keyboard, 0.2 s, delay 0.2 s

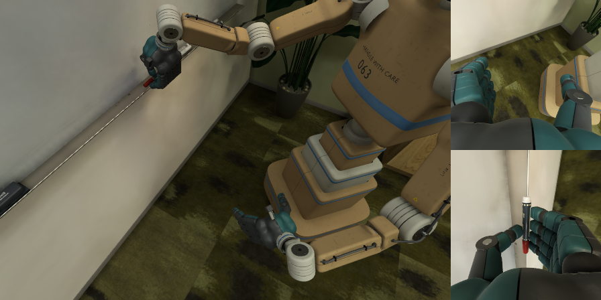R -267 570 763, -40 88 26, 76 48 -44, 11, tips 0 -19 179, 43 18 183, 14 18 183, -14 18 183, -43 18 183. L 145 824 303, -24 62 75, 88 -19 43, 155, tips 0 92 181, 43 -89 184, 14 -89 184, -14 -89 184, -43 -89 184. Camera 1478, 1 82 57, 100 -1 0

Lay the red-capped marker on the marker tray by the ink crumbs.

R> a7 f10 w4 k1 l1 x11 L> x1
